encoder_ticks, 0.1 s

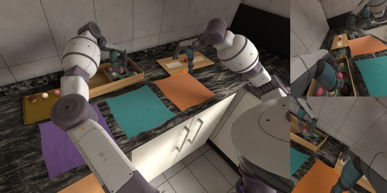R joints 108 52 -44 113 -118 100 -135, 746 -267 171, 0 0 -100, 100 0 0, 119, tips 21 -14 152, 30 130 154, 6 130 155. L joints 126 19 -74 47 115 -84 -38, 919 39 109, -24 -8 -97, -30 95 0, 13, tips 21 -34 153, 23 -81 155, 8 -54 88. Torso joints 305. Base. Camera 166 326 662, 61 -38 -70, -47 -88 7
3281,2644,1545,3328,706,3185,511,119,21,-14,152,30,130,154,6,130,155,3482,2269,1202,2588,3356,1094,1611,13,21,-34,153,23,-81,155,8,-54,88,305,0,0,2048

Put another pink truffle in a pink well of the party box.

3279,2644,1545,3330,705,3183,512,119,21,-14,152,30,130,154,6,130,155,3471,2254,1188,2595,3359,1118,1615,0,21,-37,152,23,-79,154,8,-54,89,307,0,0,2048
